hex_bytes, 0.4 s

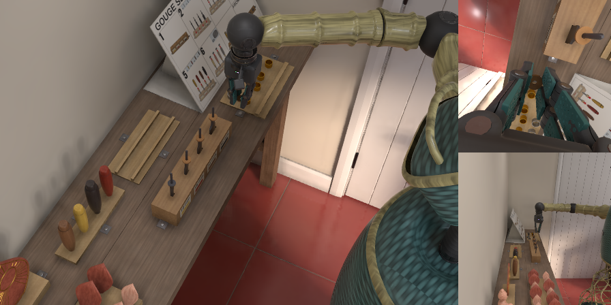R 74 1353 1150, 0 100 1, -90 0 43, 16. Base. Camera 1497, 3 81 58, 100 -3 0

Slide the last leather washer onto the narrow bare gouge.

C6087C67B800800800EC3800800800
